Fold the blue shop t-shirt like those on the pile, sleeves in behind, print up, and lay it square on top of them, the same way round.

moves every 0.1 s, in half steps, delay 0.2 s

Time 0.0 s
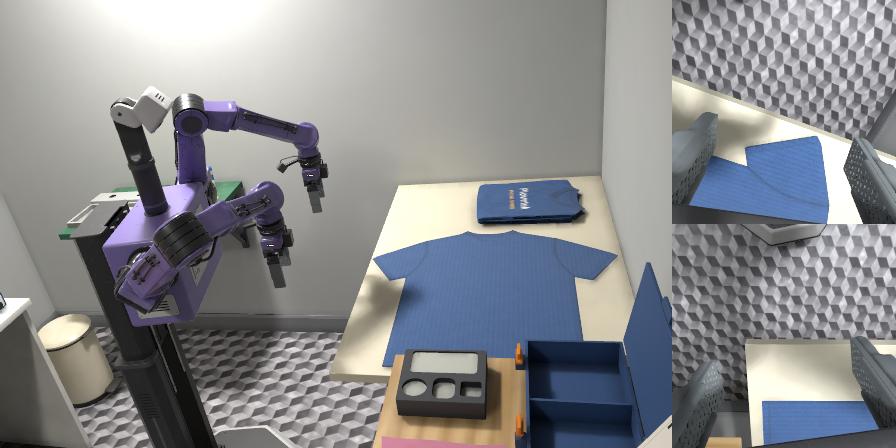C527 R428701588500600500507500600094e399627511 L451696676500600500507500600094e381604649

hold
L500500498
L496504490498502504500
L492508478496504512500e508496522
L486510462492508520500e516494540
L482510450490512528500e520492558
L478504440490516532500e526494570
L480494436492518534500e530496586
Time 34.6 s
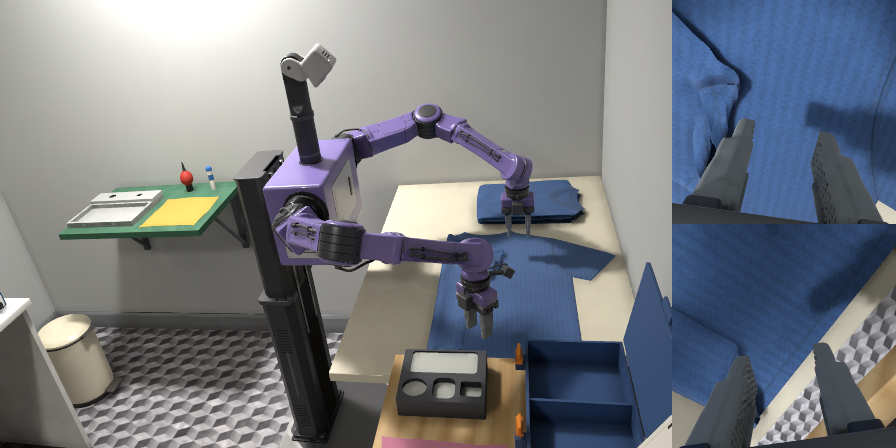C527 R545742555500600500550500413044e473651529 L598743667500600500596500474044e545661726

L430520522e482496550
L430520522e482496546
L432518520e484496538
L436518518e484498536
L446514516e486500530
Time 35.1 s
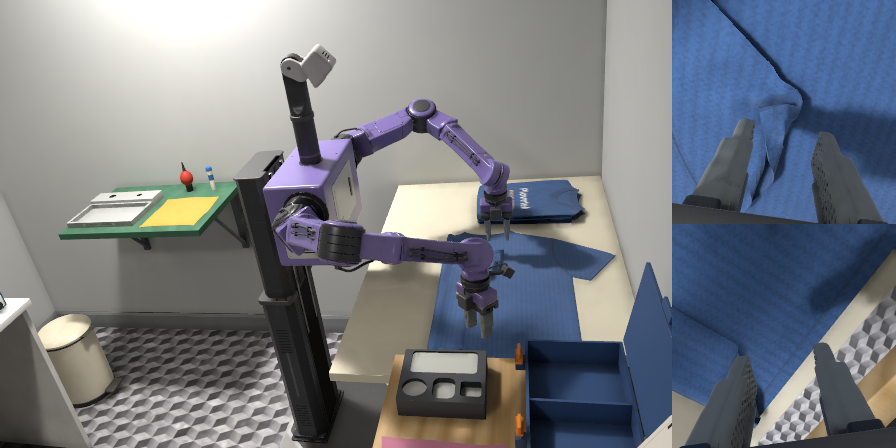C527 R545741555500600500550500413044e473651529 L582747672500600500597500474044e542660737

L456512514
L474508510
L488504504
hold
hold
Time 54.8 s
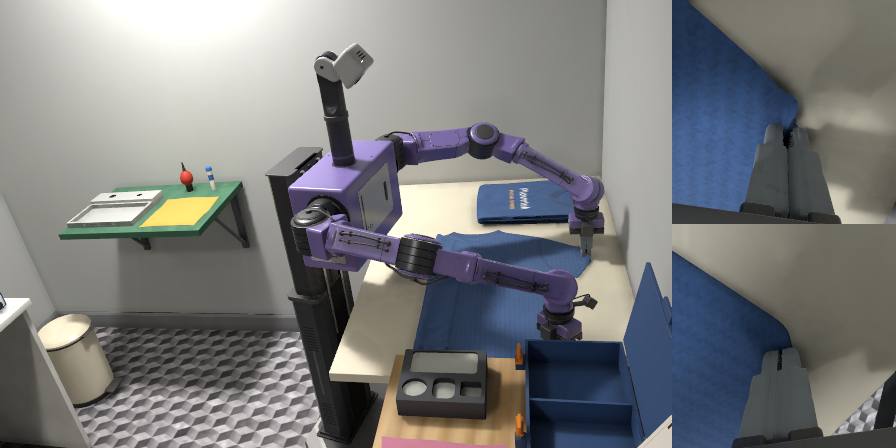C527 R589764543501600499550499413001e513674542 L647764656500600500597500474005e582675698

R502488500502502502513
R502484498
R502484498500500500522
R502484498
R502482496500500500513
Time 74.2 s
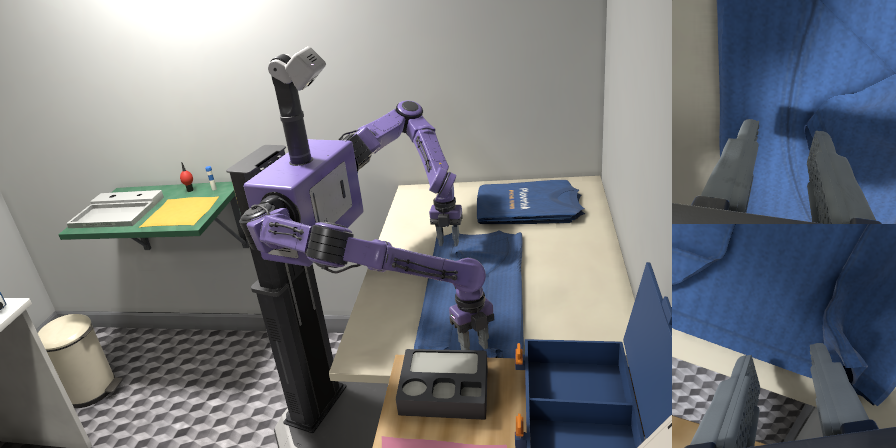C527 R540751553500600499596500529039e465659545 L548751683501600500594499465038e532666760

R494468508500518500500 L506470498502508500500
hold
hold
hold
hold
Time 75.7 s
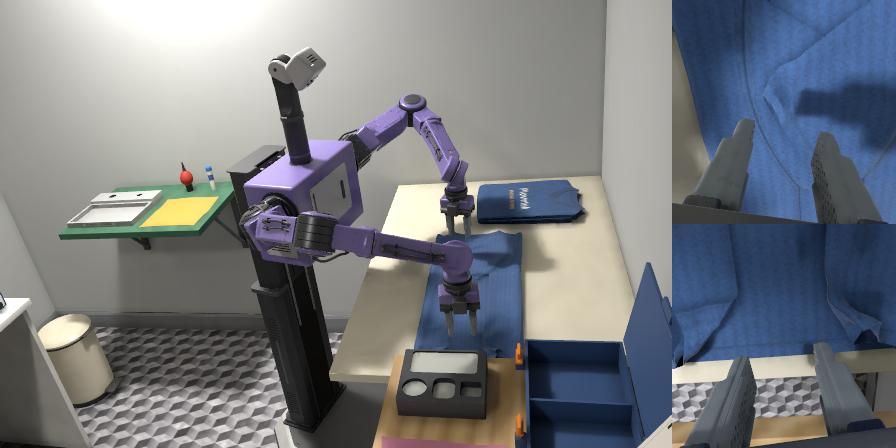C527 R534742557500600500599500483044e459651544 L557742677500600500585500448044e537659754

R478506508500538500500 L540502470500516498500
R476506508500540502503 L540502468500518498503e524494462
R476504508500542502500 L542502468500518500500
R476504508500544500500 L542502466498518500500
R476506508500544500500 L544502466498518500500
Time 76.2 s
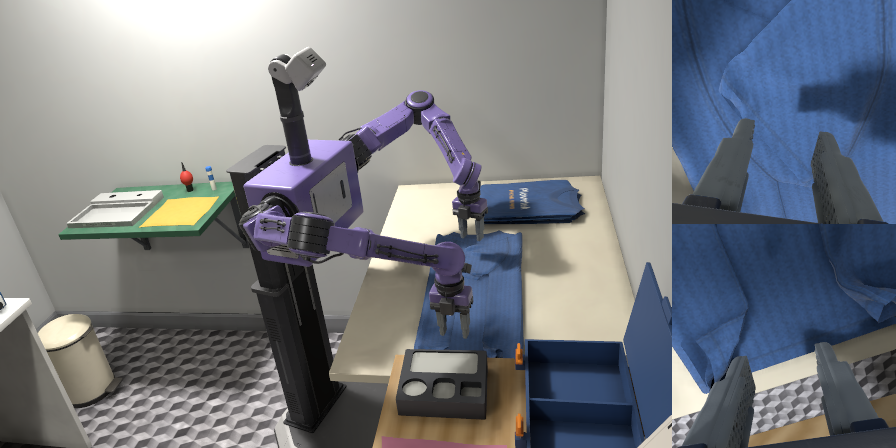C527 R529744559500600500589500455047e456651542 L565743670500600500578500437044e543655744

R476506510500546500500 L544502466498520498500
R476506510500546500500 L544502466500520500500
R476506510500546500500 L546502464500520500500
R476506510500546500500 L546502464500520500500
R474506510502546500500 L546502464500518498500
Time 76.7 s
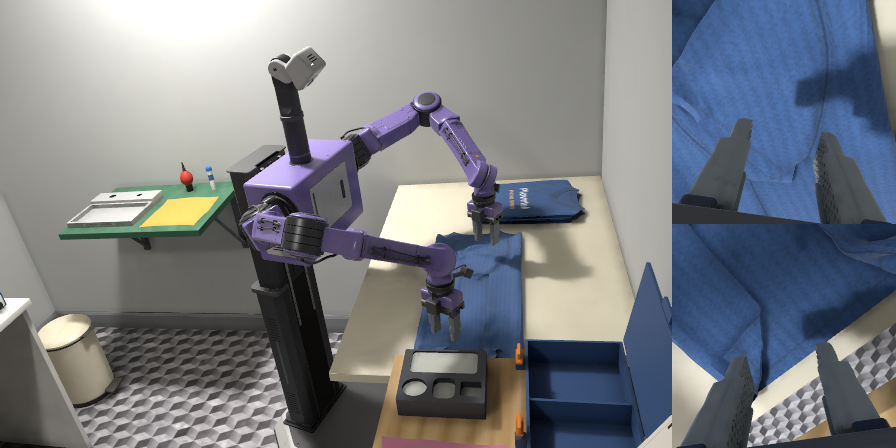C527 R524745561500600499568500427047e453650540 L575743663500600500568500426047e547655735

R476506508500544500500 L544502466498518498500e514512462
R476506508500544500500 L542502466498518500500e514516460
R476504508500542500500 L542502468498518500500e514520460
R478504508500542500500 L542502468500518500503
R478506508500540500500 L540502470500518498500
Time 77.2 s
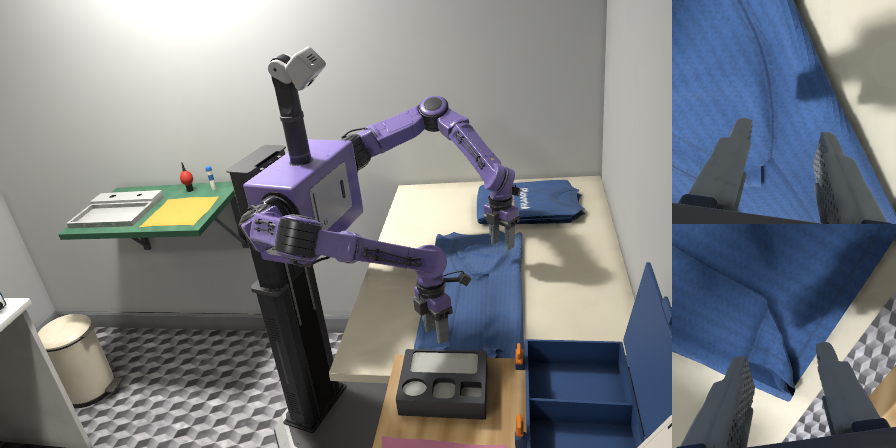C527 R519746563500600500538500408047e450650539 L585744654500600500556500417047e551656724

R478506508500540500500 L538502468500518498500
R478504508502538500500 L538502470500516498500
R480504508500536500503 L536502472500514500500
R482504506500534502500 L534502474500514500500
R484504506500532502500 L530502478500514500500
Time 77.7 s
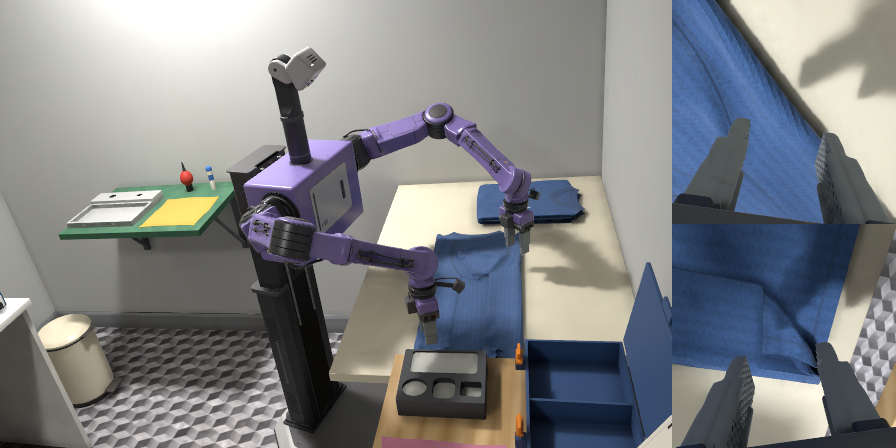C527 R514748565500600500507500400047e447650537 L594744647500600500544500410050e553660714

R484504506500528500500 L528502478498512498500
R486504506500526500500 L526500480498512498500
R486502506500524500500 L524500482500510498500
R488502504500522500500 L520502484500508500500
R492502502500514500500 L514502490500506500500
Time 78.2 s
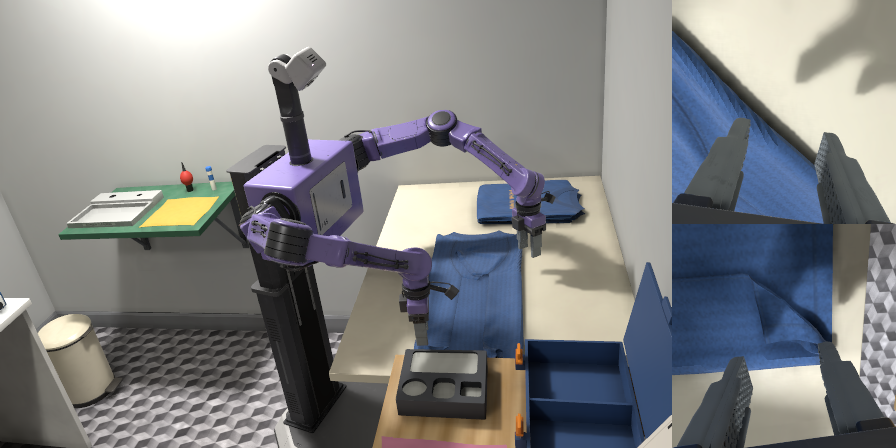C527 R510748566500600500485500401050e445650536 L600745642500600500535500406050e554663706

hold
hold
hold
R500498502
R502500502 B500500499
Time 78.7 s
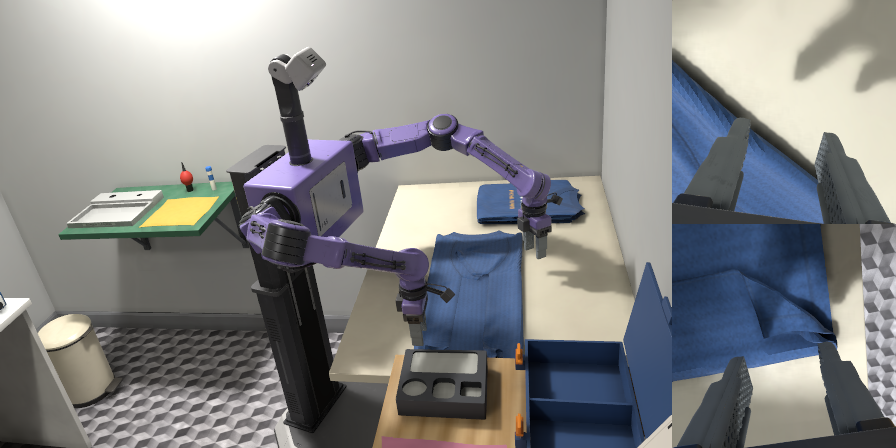C527 R508749567500600500473500404050e444650536 L603745640500600500530500405050e554664702

L498500496 B500500497
R504500502500498500500 L498500492 B500500495
R504500504 L498500488500502500500 B500500493
R506500504 L498500488 B500500491
R508500506500498500500 L498500488 B500500490
R510500508500496500500 L498498490500502500500 B500500489
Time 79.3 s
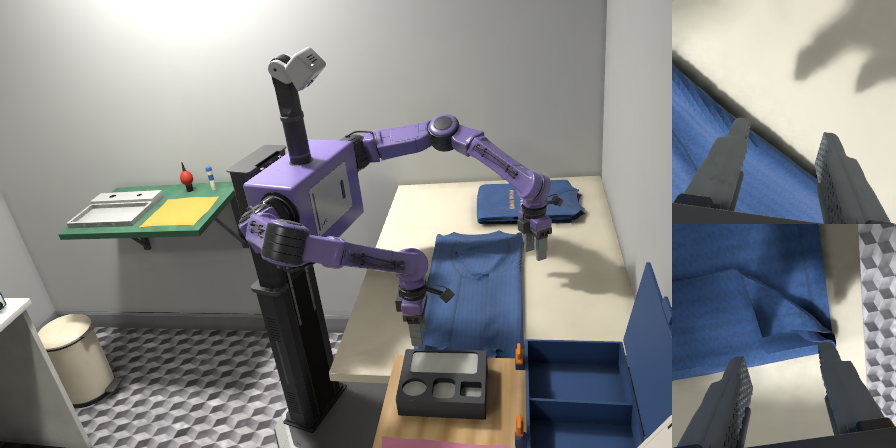C527 R508749566500600500473500404050e443650536 L603745637500600500529500404050e554664700

R514500510500496500500 L498498492 B500500488
R516500512500496500500 L498500492 B500500486
R518500514500494500500 L498500490 B500500484
R520500516500494500500 L498500490500502500500 B500500483
R522498518500494500500 L498498490 B500500482
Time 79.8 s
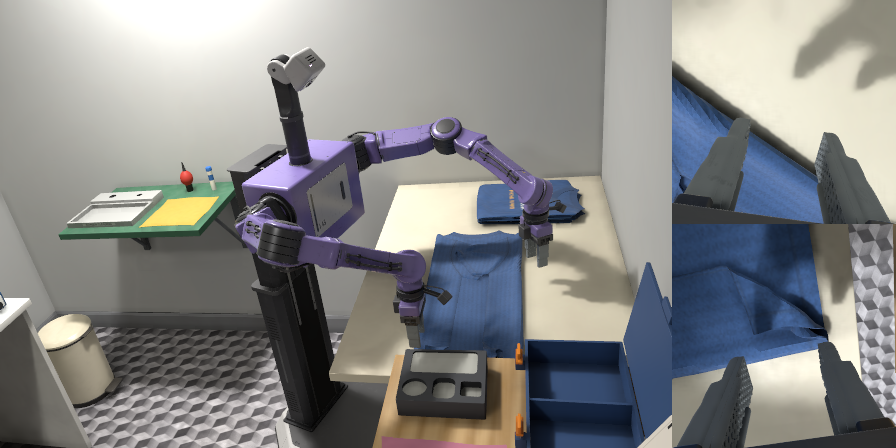C527 R507749565500600500471500404050e441650537 L601745629500600500524500403050e556665693

R524498520500492500500 L498500494 B500500481
R526500522500492500500 L498500494 B500500480
R528500522500490500500 L498500494500502500500 B500500479
R530500522500492500500 L498500494 B500500478
R532500522500490498500 L498500494 B500500477
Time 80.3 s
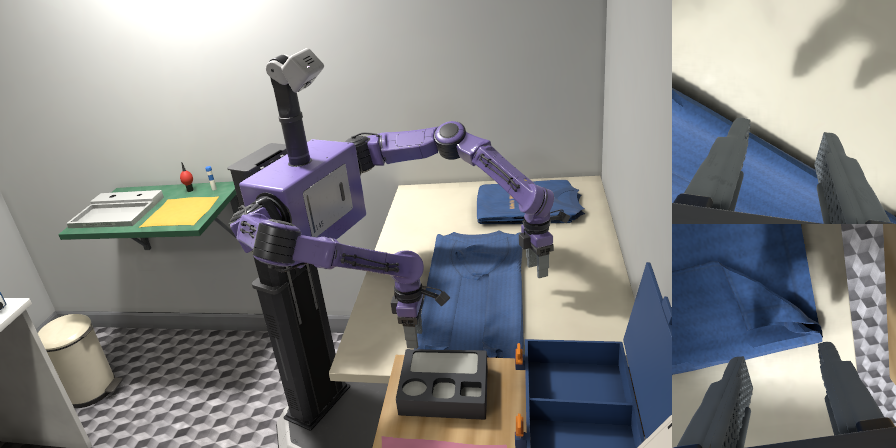C527 R505749564499600500470500405050e438651539 L598745615500600500516500401050e557665683

R534500524500490498500 L498500494 B500500477
R534500526500490498500 B500500476
R536500528500490500500 L498498496 B500500476
R538498528502488500500 B500500475
R538498528502488500500 L498500496500502500500 B500500475
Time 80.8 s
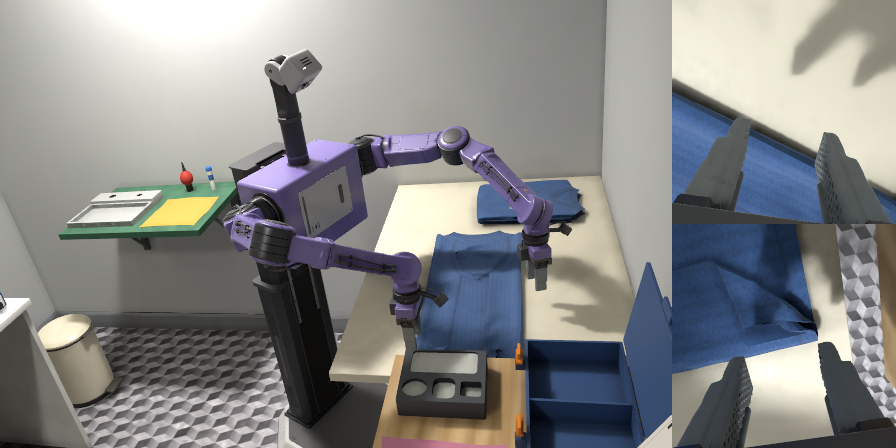C527 R504749564500600500469500405050e435652541 L593745600500600500507500400050e558665672

R538500528500490500500 B500500474
R538500530500490500500 B500500475
R538500530500488500500 B500500475
R540500530500488498500 B500500475
R540500530500488498500 B500500474
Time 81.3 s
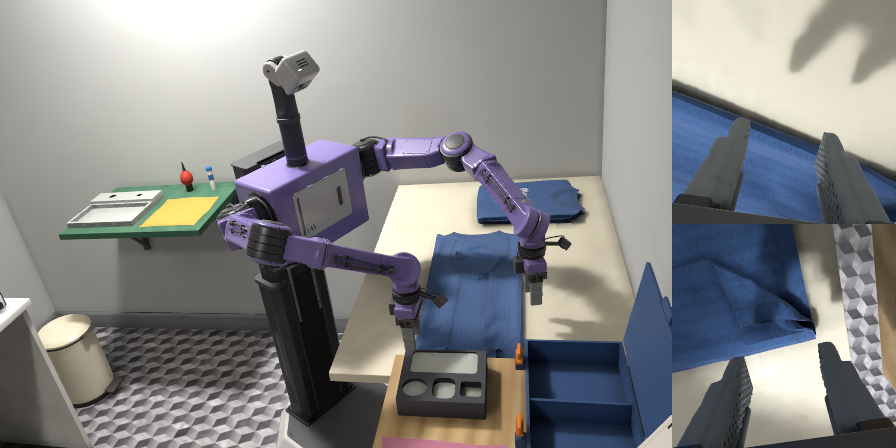C527 R504749563499600500469500405050e433653545 L586745586500600500498500400050e558665660

R540500528500488498500 B500500475
R538500528500488500500 B500500476
R538500530500488500500 L500498502 B500500477
R538498530500488500500 B500500477
R538498528500490500500 L502500504 B500500477
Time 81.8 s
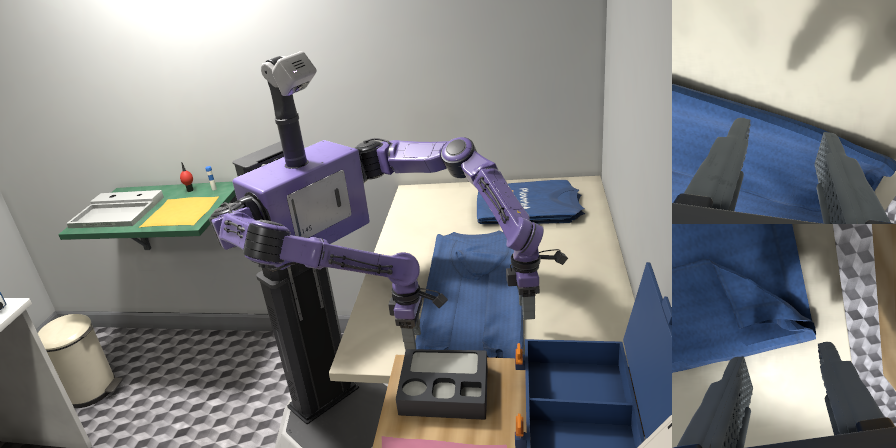C527 R504749563500600500469500405050e431655549 L578745571500600500488500401050e557665649

R536500526500490500500 L502500502500498500500 B500500478
R534500526500490500500 L504500504 B500500479
R534500526500490500500 L504500504e504504508 B500500481
R534500526500490498500 L504500506e506506510 B500500482
R532500524500490498500 L504500508 B500500483
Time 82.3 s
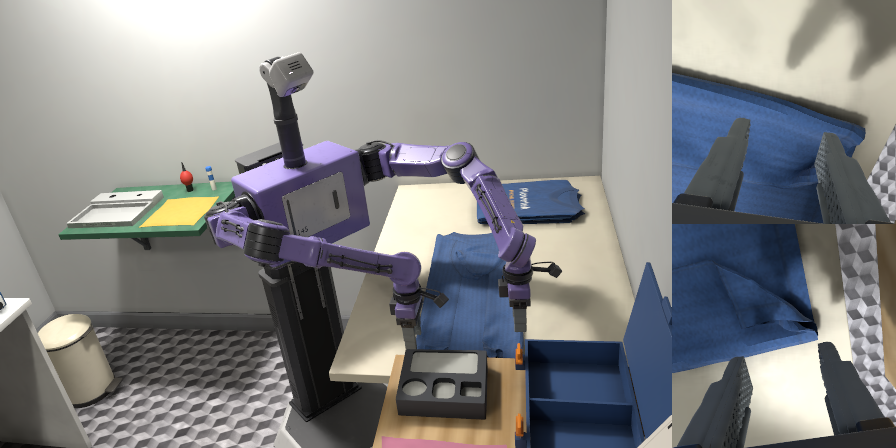C527 R504749564499600501469500405050e430657554 L570745561500600500480500402050e556665639

R530500522500492500500 L504500506500498500500 B500500484
R526500520500492500500 L504498504 B500500485
R524500520500492500500 L504500506 B500500486
R524500518 L504500506 B500500488
R522498516500494500500 L506500508500498500500 B500500490
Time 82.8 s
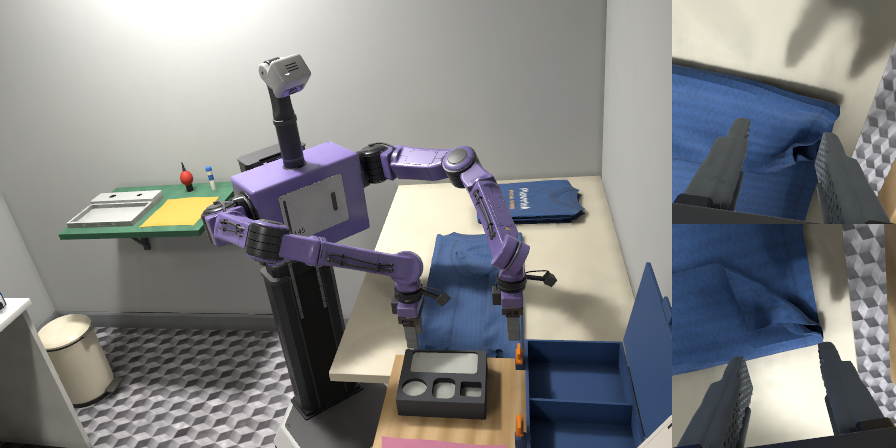C527 R505749564500600501470500405050e430659558 L565745555500600500475500403050e555666634

R520498516500494500500 L508498508 B500500491
R518500514500494500500 L508498508 B500500493
R516500512 L506500508500498500500 B500500494
R512500508500496498500 L506500508 B500500496
R508500508 L506500508
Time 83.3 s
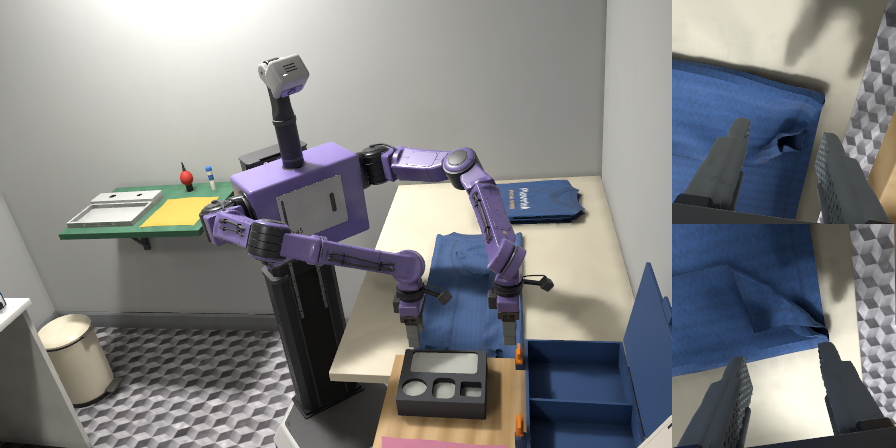C527 R507749566499600501472500404050e430660561 L562745551500600500473500404050e555665631

R506500506 L506498508500498500500
R506500506500498500500 L506500508
R506500504 L506500508
hold
hold
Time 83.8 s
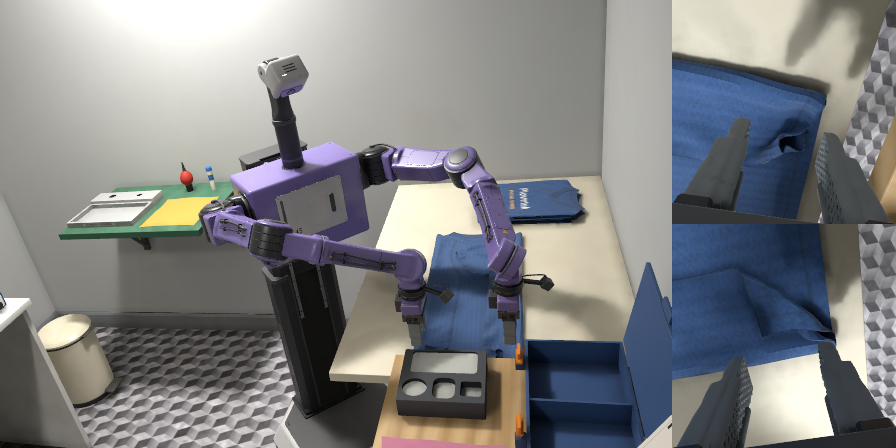C527 R508749567500600501473501404050e431661562 L563745551500600500473500404050e556665631

hold
R498506500 L498510500
R500514498498500500500 L498520500
R500524498496500500500 L496534502
R500528496494498502500 L496540500
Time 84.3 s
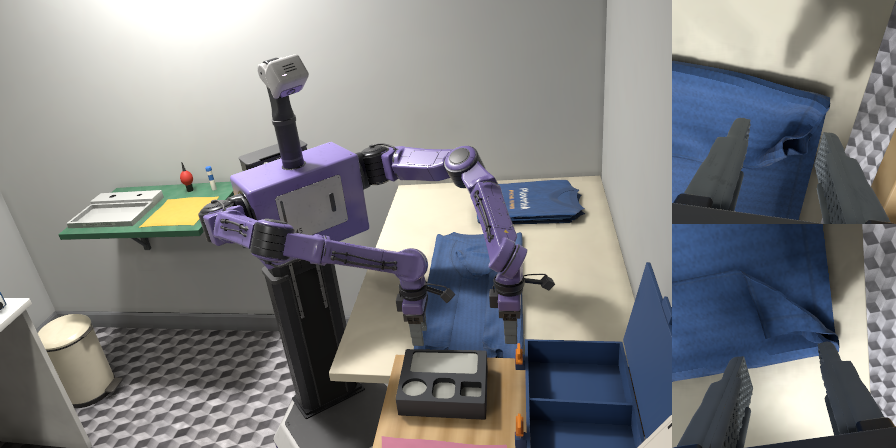C527 R509749567500600501473501404050e432661562 L563746552500600500473500404050e556665632

R498530498 L496544500498498500500
R498530498496500500500 L496542500
R498528496496500500500 L496538502
R498524496496500500500 L496532502
R500520498 L498526500
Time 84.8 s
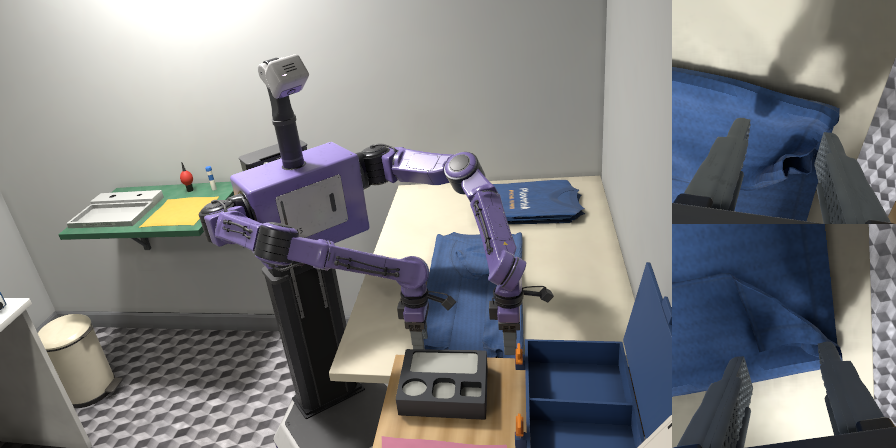C527 R508756566499600497474497404050e433664563 L563755552500600499474499403050e556669630

R500520500 L500522500
R500520502 L500520500
R500518500 L500518500
R500512500
hold
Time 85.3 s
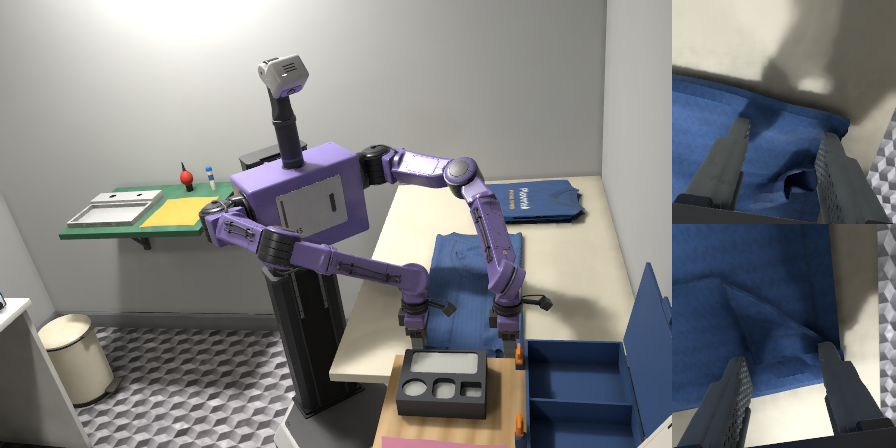C527 R508761566499600496474496404050e434667564 L562761552500600499474499403050e555672629

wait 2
L500502500
R500504500 L500504500
L500508500
R500506500 L500510500
L500510500
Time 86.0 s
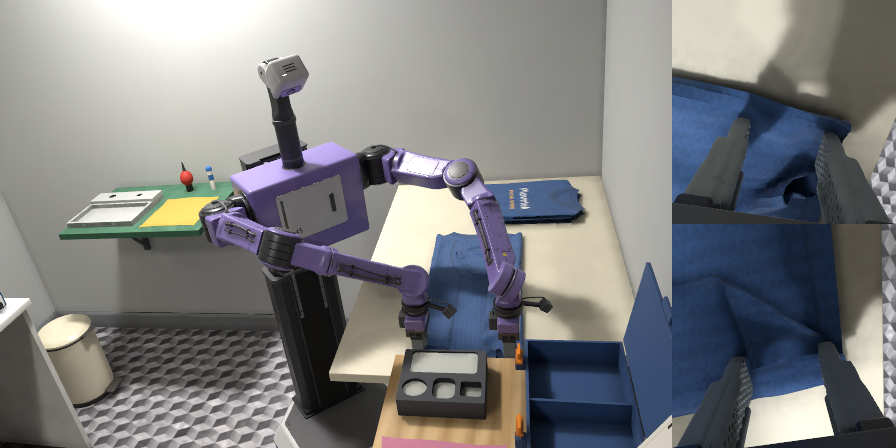C527 R508762566499600496474496404050e435668564 L562762552500600499474499403050e554673629

R498506498 L500510500
hold
R500506498
L500508500
R502506500
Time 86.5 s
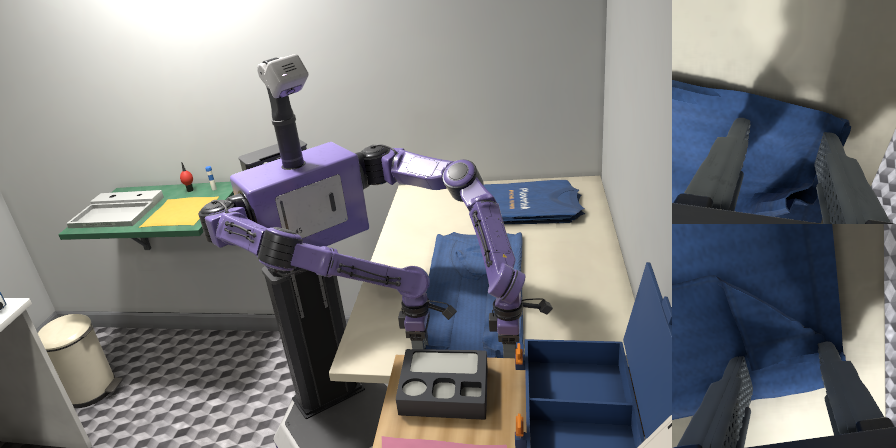C527 R508763566499600496474496404050e435669564 L562763552500600499474499403050e554673629

hold
R500506498
R500506498500500500495 L500508500500500500496
R500506500 L500508502
R502506502500500500496 L500508504500500502495
R502508504 L502510506
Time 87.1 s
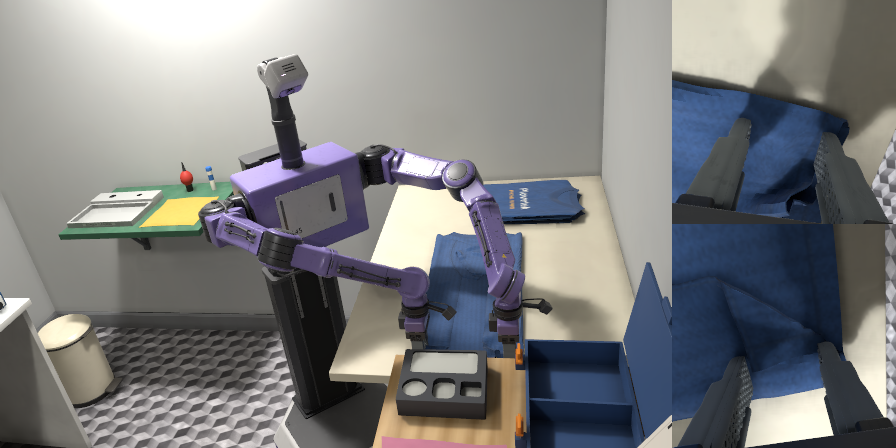C527 R508763566499600496474496404045e435669564 L562763552500600499474499403046e554673628

R502508504498500502496 L502508506500500502496
R502508506 L502508506
R502508506500500502496 L502510506500500500496
R502508506 L502510506
R502508504500500500495 L502510506502500500495
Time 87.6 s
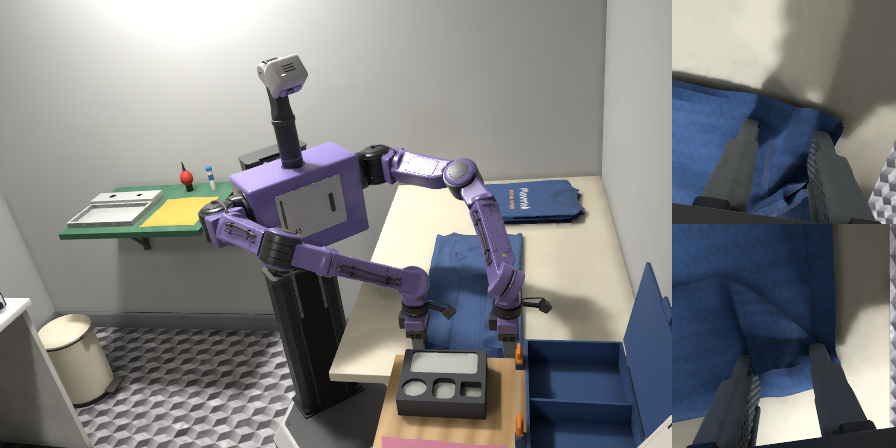C527 R508763567499600495474495404038e435669564 L562763553500600499474499403037e555673629

R502508506 L502510508
R502508506500498500495 L502510508502500502496
R502508506 L504510508
R502508506500500500495 L504510506500500502495
R504508506 L504510508
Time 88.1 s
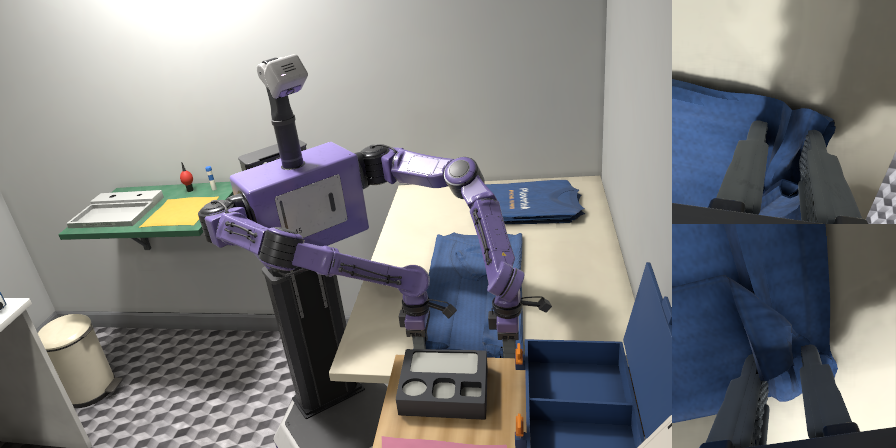C527 R509763568499600496474495404026e436669565 L562763554500600499474499403026e556672630

R504508506500500500494 L504510508502500500495
R504508506 L504510508
R502508506500500500494 L504510506502500500495
R502508506 L504510508
R502510506502500500492 L504510508502500500492
